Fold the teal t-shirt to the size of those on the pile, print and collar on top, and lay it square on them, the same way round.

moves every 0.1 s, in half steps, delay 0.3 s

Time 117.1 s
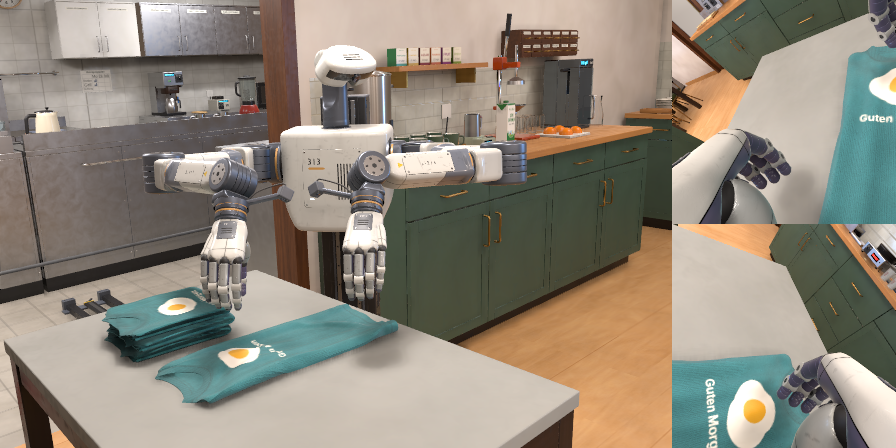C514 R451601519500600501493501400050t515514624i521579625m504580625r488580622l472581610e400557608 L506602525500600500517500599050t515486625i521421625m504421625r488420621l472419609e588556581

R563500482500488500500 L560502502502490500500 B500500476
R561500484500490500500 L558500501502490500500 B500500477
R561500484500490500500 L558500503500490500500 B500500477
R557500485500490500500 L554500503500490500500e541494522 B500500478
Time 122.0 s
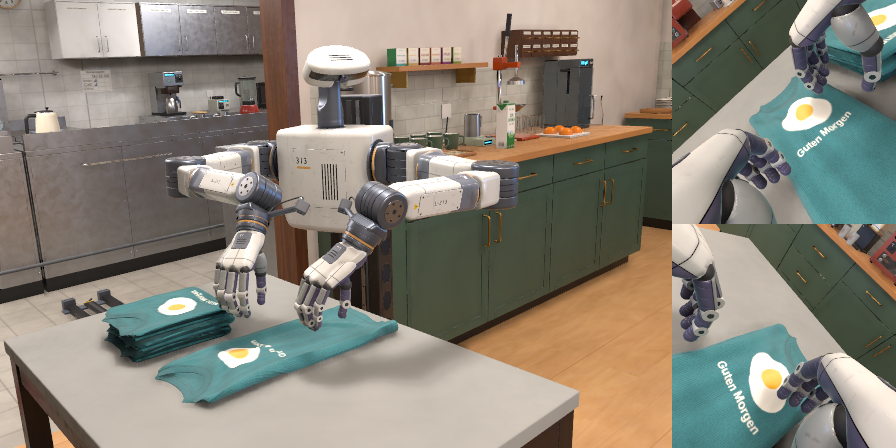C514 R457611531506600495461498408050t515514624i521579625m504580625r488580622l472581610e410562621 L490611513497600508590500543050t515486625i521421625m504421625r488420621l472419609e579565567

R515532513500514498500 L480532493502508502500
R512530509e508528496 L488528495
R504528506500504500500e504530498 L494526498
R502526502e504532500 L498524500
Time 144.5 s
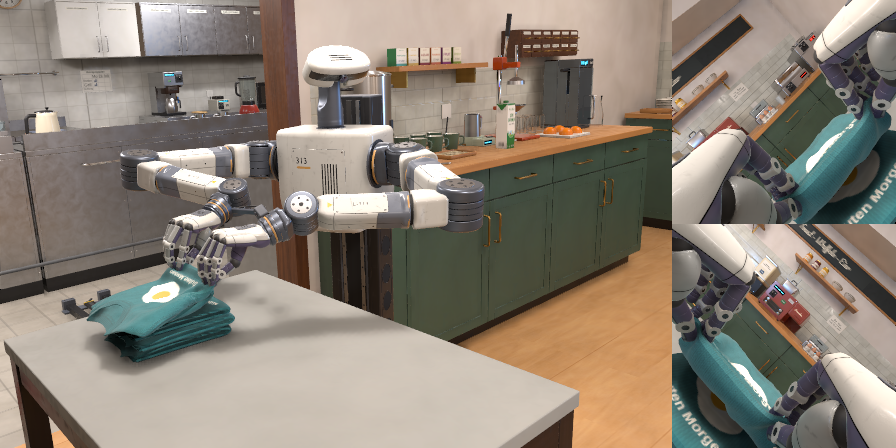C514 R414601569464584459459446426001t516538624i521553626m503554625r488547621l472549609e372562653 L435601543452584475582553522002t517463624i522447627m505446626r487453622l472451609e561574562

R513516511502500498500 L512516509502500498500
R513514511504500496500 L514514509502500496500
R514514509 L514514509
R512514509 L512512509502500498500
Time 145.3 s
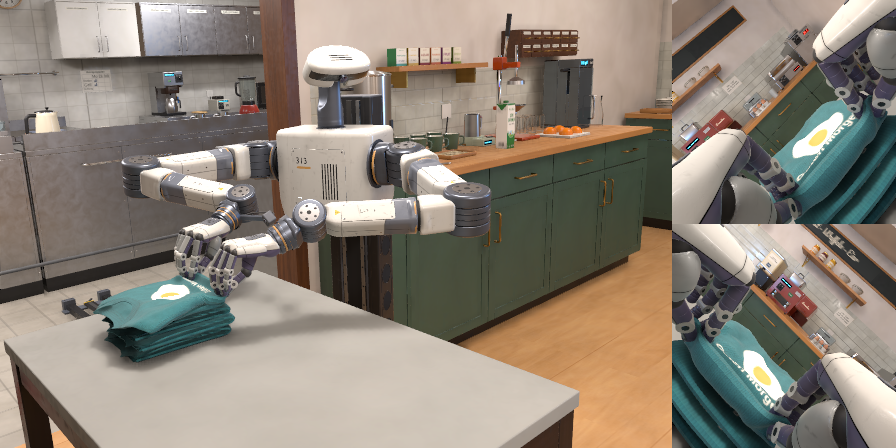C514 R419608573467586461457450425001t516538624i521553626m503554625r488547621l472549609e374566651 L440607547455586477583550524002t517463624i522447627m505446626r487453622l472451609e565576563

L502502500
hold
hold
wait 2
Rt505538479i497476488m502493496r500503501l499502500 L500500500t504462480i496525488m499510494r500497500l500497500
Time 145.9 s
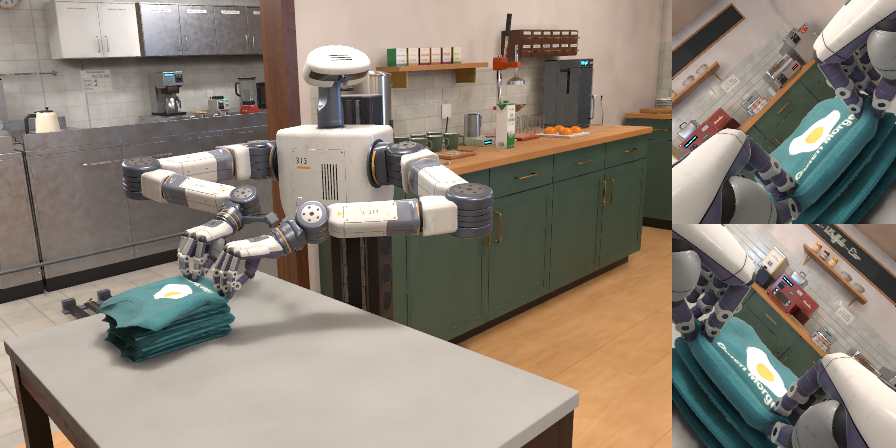C514 R420609574467586462457450425001t516538624i521553626m503554625r488547621l472549609e374567651 L441609548455587478584549524002t517463624i522447627m505446626r487453622l472451609e566577564

R502498500t502516492i499494496m501505499r500509501l497513502 L500498500t501483492i498506497m499497498r499489501l498487502
Rt500489499i500515499m501514500r499525501l499525501 Lt499510499i499484500m499487499r499478502l499475501
R502496500t499478501i499520500m500519501r499529501l501525499 L502496500t499521501i499483499m500483500r500478500l501475500
R500496502t499474501i499522498m500518501r500519499 L502496500t499525501i499479498m500481500r501486499
R500494502t499485501i500512499m500509501l502508499 L502494502t499515500i500487498m500488500r501491498l502492499
R500494502t500496500i500504499m500503500 L500494502t500504499i500495499m500495500r500494499
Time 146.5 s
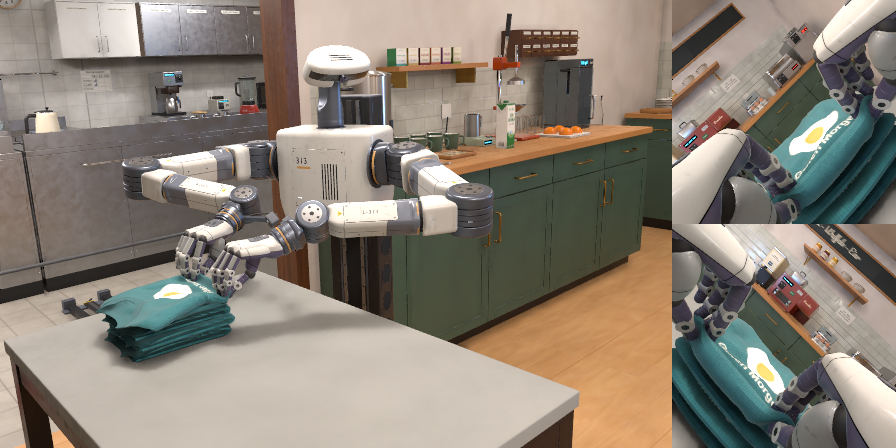C514 R421609574468587462457451425005t516539622i521558626m504561624r487558622l470562611e374567651 L441608548455587478584549524007t516462623i521442627m504440625r487441623l470438611e566577564

R502494500500500498500i500499500 L500492502t500499500l500499499
R502486502 L502486500502500498500i500501501r500498500
R502476504502500496500e496482504 L504476500502500496500
R500468506504500496500e496474506 L506468498504500494500m500501500e500480498
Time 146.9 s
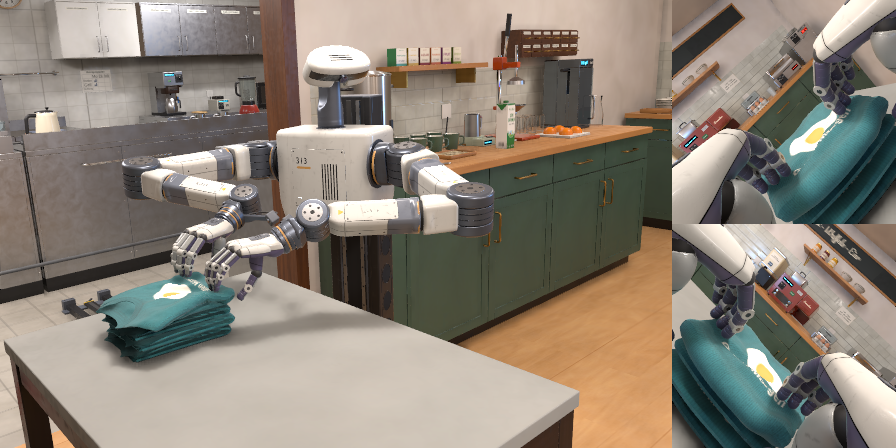C514 R421608574468587462457451425047t515515624i521578625m504577626r487577622l473579610e374566651 L441608548455587478584549524047t515485624i521422625m504422625r487425621l473421610e566576564

R500468506504500494500 L506468498504500494500e500460496
R498476508506500494500 L506476494504500494500e500462498
R494484508506500492500 L507482490504500492500
R485490509506502492500 L507492484506500492500
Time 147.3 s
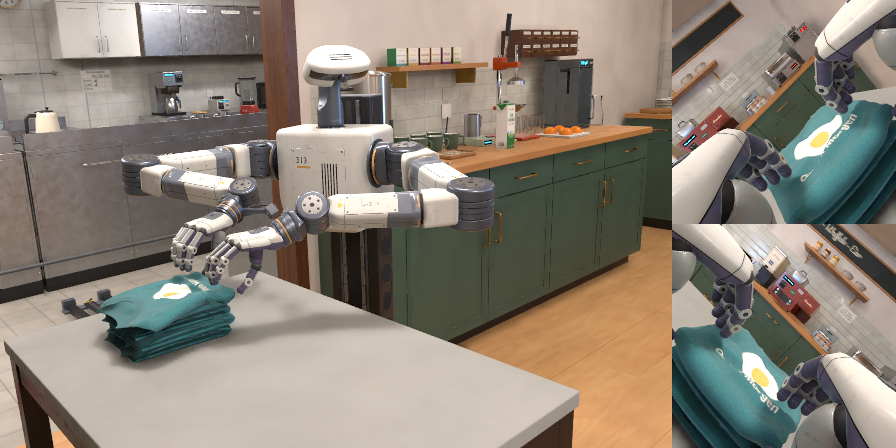C514 R421604575469588463456452424045t515516624i521577625m504577625r487577621l473580610e374564651 L442604548457588479585547525046t515484624i521423626m504423625r487423621l472421609e566573564

R479500511507502490500 L505500478509498490500
R469500512507504490500 L504500466509496490500
R461500514507504488500 L504498458509496490500
R453500515507506486500 L505500450509494490500
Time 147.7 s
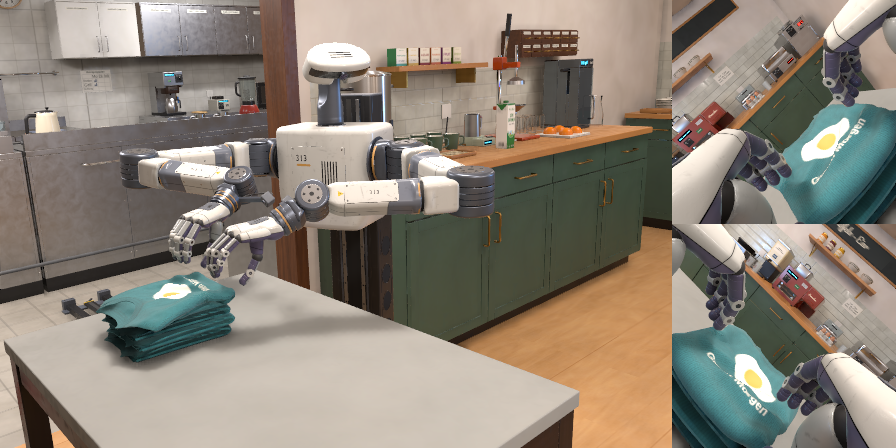C514 R420600577473590466454457422045t515516624i521577625m504577625r487577621l473580610e372561654 L443600547461590482587542526045t515484624i521423626m504423625r487423621l472421609e566566563

R449500515507506486500 L503500446511494491500
R445500513507506486500 L497500444511492491500
R443500511507508486500 L495502442513492491500
R444500507507508486500 L491502445511492489500
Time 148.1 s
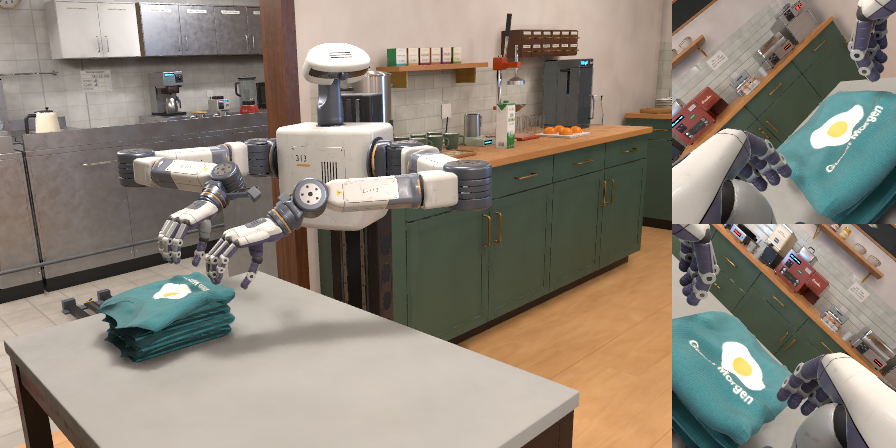C514 R413601579479593471449465422045t515516624i521577625m504577625r487577621l473580610e368561661 L445600540467594487588535531045t515484624i521423626m504423625r487423621l472421609e564563563

R448500501507508486500 L489502449511492489500
R454502493509508486500 L483500457511492489500
R459502486509508486500 L478502463511492489500
R461506480511510485500 L472506466511490487500
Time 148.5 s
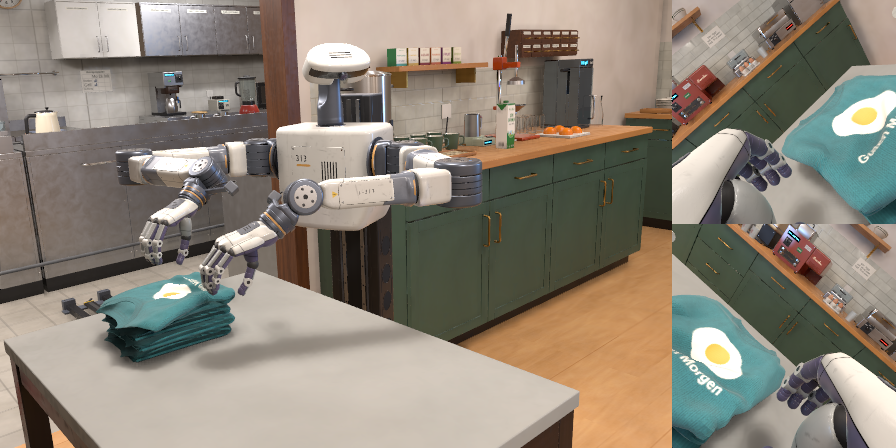C514 R403601582486596476442473423045t515516624i521577625m504577625r487577621l473580610e364562671 L444601529474596493589527538045t515484624i521423626m504423625r487423621l472421609e558561561

R461508476509510484500 L468510468513490487500
R463510474509510484500 L466512470513490487500
R463514474509510486500 L466514470511490487500
R465516476509508486500 L469516474509490486500
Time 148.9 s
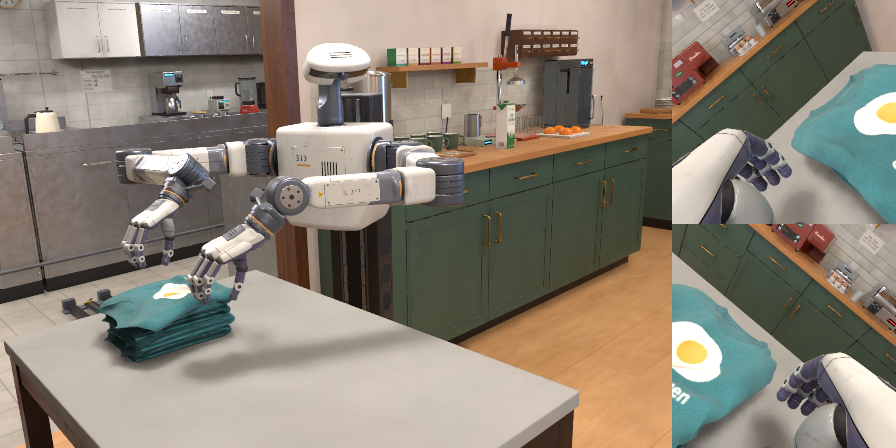C514 R395601580494598483436483425045t515516624i521577625m504577625r487577621l473580610e363562673 L441601522482598499588517544045t515484624i521423626m504423625r487423621l472421609e549560560

R469518480507508490500 L473516476509492490500
R475518484504504492500 L477518481506494492500
R483520487502504496500 L481520485
R489524487e500500492 L484524491
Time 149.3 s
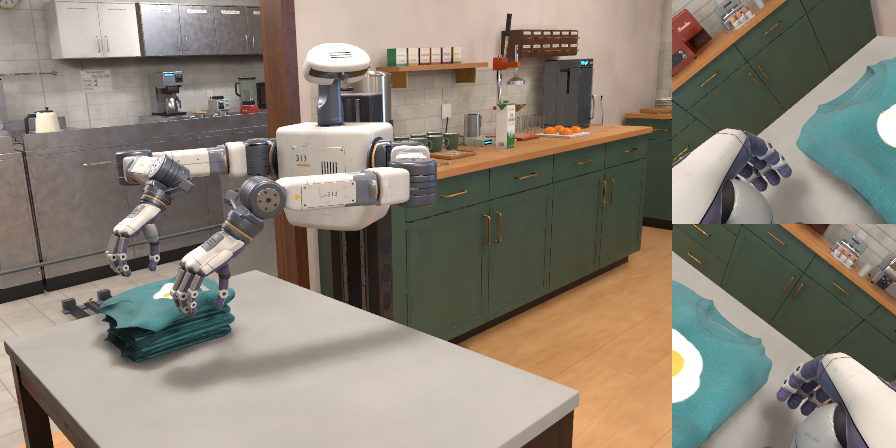C514 R389604575503599489430494429045t515516624i521577625m504577625r487577621l473580610e364563671 L435604517490599506586505551045t515484624i521423626m504423625r487423621l472421609e535560561

R493530490 L488530493
R497530490e498502498 L490532497e488508503
R496530492500500500500e502512494 L492530500e492500502
R498520496 L494520500e496504502
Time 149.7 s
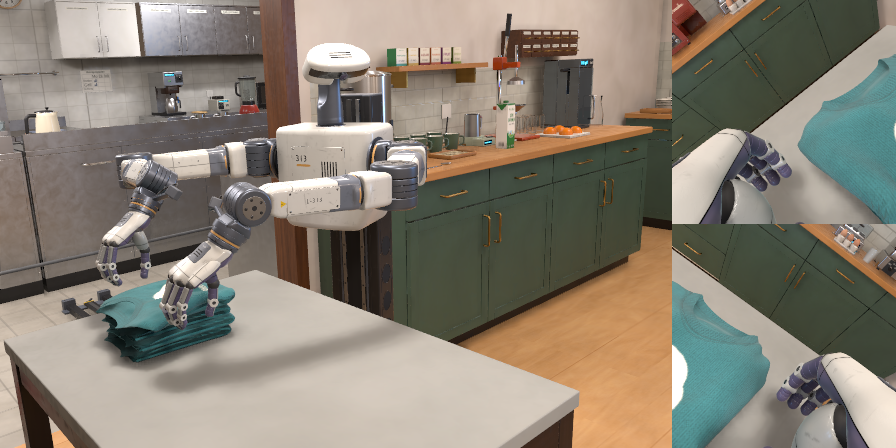C514 R385608572507599491428499431045t515516624i521577625m504577625r487577621l473580610e364564670 L431608514494599509585501553045t515484624i521423626m504423625r487423621l472421609e527562562

hold
R502502500
hold
hold
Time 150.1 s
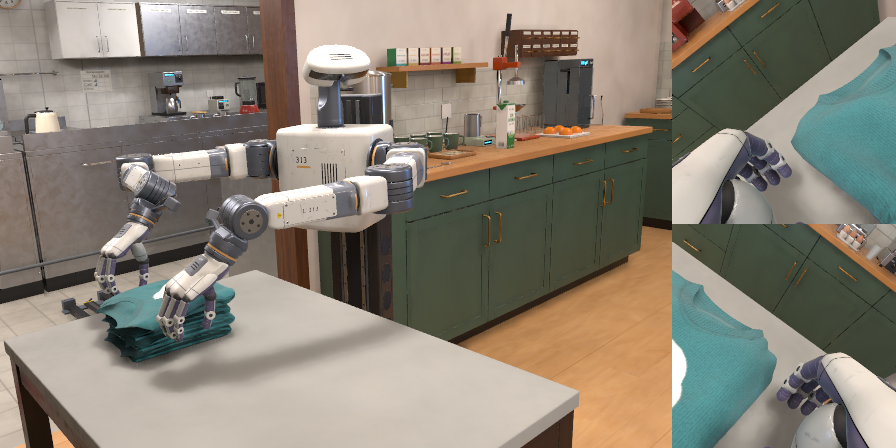C514 R384613571507599492428499431045t515516624i521577625m504577625r487577621l473580610e365565669 L429613514494599508585501553045t515484624i521423626m504423625r487423621l472421609e525563562

hold
L500500502
hold
R500500502
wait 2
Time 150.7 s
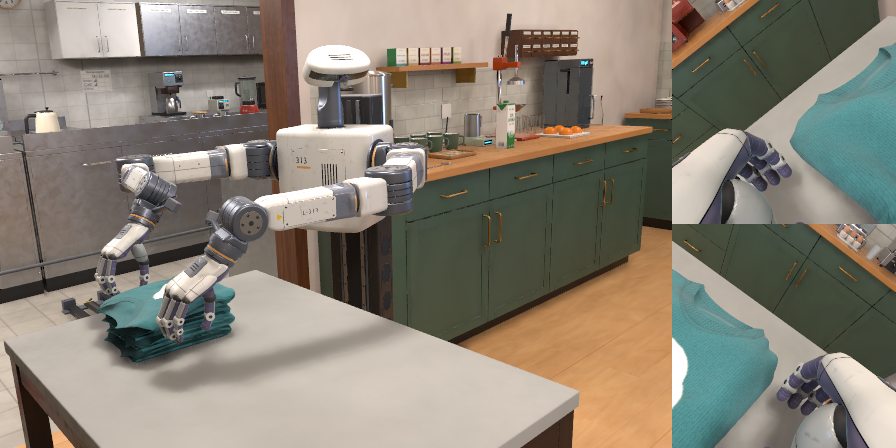C514 R385613571507599491428499431045t515516624i521577625m504577625r487577621l473580610e365566669 L429614514494599508585501553045t515484624i521423626m504423625r487423621l472421609e525564562

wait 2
R500500498 L498500502
R502500494 L496500506
R506500492 L494500508
R506500492 L493500510
R507500490 L493500510
